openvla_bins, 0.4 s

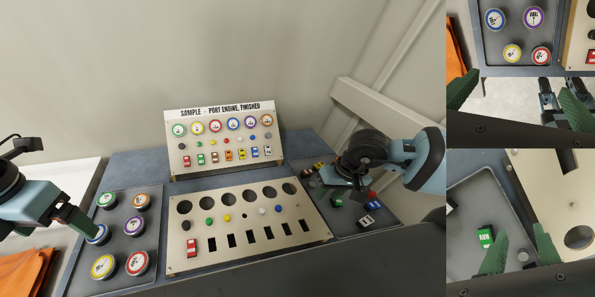R 327 149 526, 0 72 69, -100 -3 3, 36. L -295 146 299, 1 73 69, 100 2 -3, 110. Base. Head -11 44. Camera 1432, 0 -72 -69

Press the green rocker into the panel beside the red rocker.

181 130 153 128 134 133 83 128 128 128 128 128 128 255 128 128 128 128 128
